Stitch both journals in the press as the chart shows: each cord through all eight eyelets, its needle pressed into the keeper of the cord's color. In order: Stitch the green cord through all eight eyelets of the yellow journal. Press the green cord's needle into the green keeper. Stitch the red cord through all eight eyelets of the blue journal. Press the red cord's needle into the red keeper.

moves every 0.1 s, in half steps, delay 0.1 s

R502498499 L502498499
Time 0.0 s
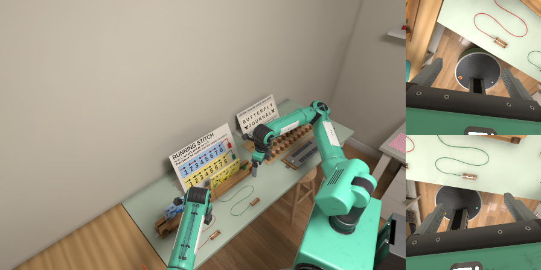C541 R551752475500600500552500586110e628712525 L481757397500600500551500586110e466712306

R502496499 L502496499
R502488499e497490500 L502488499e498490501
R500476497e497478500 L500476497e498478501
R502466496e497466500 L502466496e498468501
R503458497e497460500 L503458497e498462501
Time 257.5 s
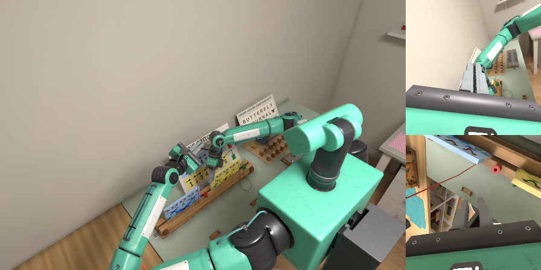C541 R492766467482588457529547583018e593714510 L485685446554513583565556449003e426702316

L525572486503508537500e503504497
L526570488503508537500e502508499
L525570489504508536500
L522572492506508537500
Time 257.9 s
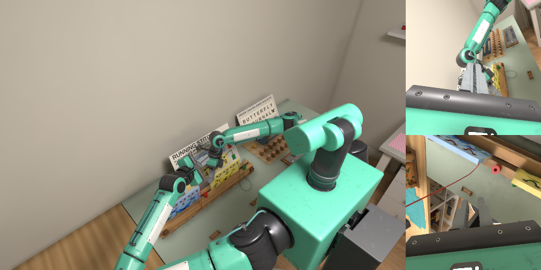C541 R492766467482588457529547583018e593714509 L490701443554525580543573448003e427704314

L519570491506508537500
L518572493503508537500
L515570495503508537500
L514570498504508536500
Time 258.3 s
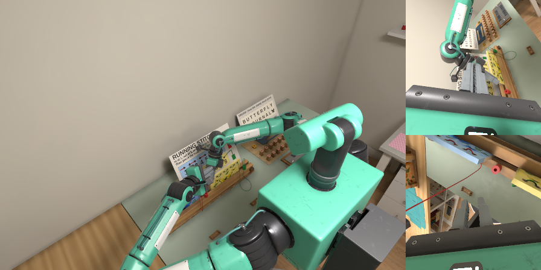C541 R492766467482588457529547583018e593714509 L494717441551537578518584449003e428707314

L511572498504508536500
L510570499504508536500
L507570502506508537500
L507570505506508537500
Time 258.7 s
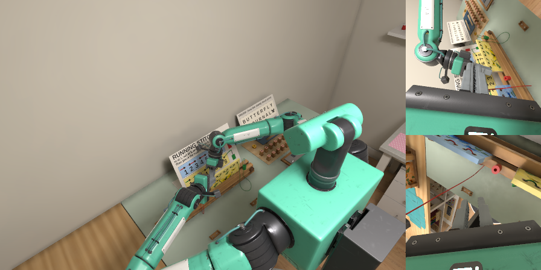C541 R492766467482588457529547583018e593714509 L496733441544546577491588453003e429712316

L504570507504506536500
L501570507504506536500
L501570507506508537500
L501570507506508537500
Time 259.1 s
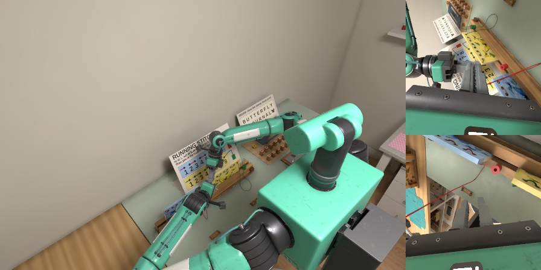C541 R492766467482588457529547583018e593714509 L496749442535554577464583458003e431720320

L499570508503508537500
L501568510503508537500
L500568516504506536500
R503502497 L502566524507506536500
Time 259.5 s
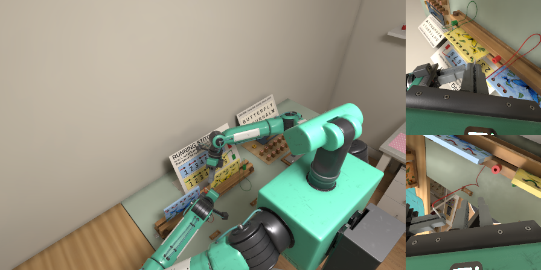C541 R492766467482588457529547583018e593714509 L496765444524559577439571464003e434728323

R500508494 L504562539504508536500
R499514490 L503558550503508534500
R499514493 L504542547504506526500
R500510494 L503526534503502516500
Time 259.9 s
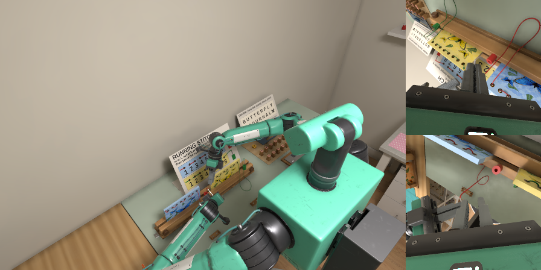C541 R492768466482588457529547583018e593715509 L496779453512561578420553471003e439738332

L503512516502500509500
hold
L502498499
hold
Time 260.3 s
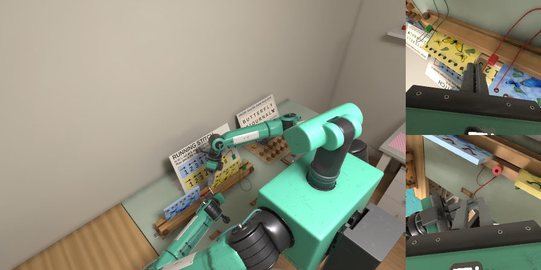C541 R491769465482588457529547583018e592716509 L497783457509560579416547473003e441741337

hold
hold
L500498497
L497498497
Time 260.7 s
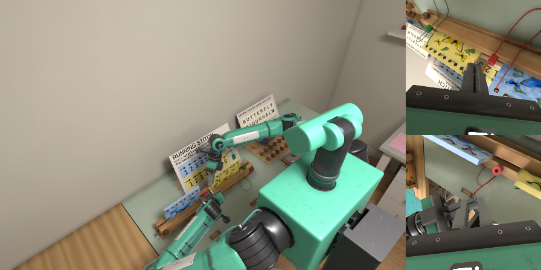C541 R491769466482588457529547583018e592716509 L497783458509560579416547473003e441741337

hold
R502500499
hold
hold
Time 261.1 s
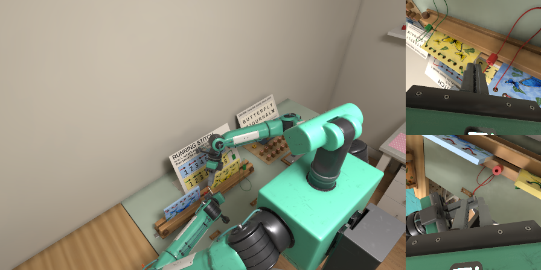C541 R491770466482588457529547583018e592716509 L496783457509560579416547473003e441741336

hold
hold
hold
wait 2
R500508494
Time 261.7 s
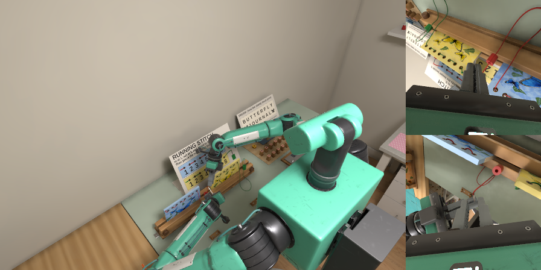C541 R491770466482588457529547583018e592716508 L496783457509560579416547473003e441741336

R498520489497502500500
R495530485494504500500
R494532484
R497522487
